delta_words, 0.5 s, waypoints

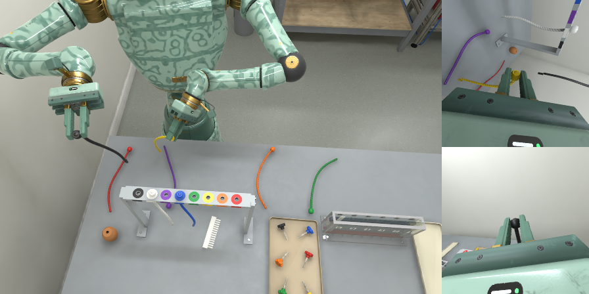R -325 551 365, 21 5 -98, -98 -3 -21, 18. L -168 837 536, -48 55 -68, -38 -83 -41, 18. Base. Camera 1109, 0 86 51, 100 0 0

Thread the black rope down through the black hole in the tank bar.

R right 42 up 101 near 25 tipnear 12 cw 1 tipright 3 close 18 L left 29 up 37 near 48 tipnear 27 cw 23 tipright 16 close 18 B500500500
